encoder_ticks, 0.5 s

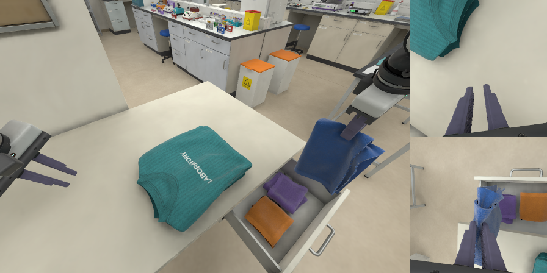R joints 111 67 -97 113 -96 101 -168, 451 -383 1076, 20 -25 -95, -49 81 -32, 10. L joints 88 91 -82 134 -96 83 -61, 361 359 1001, 26 0 -97, -93 26 -25, 20. Torso joints 400. Base. Head 0 46. Camera 151 0 1370, 70 0 -72, 0 -100 0
3315,2808,943,3330,954,3193,137,10,3054,3085,1113,3578,958,2997,1350,20,400,0,0,2048,2048,2570

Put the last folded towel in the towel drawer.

3239,2826,882,3350,839,3096,127,6,3052,3085,1112,3578,956,2995,1350,20,401,0,0,2048,2048,2570
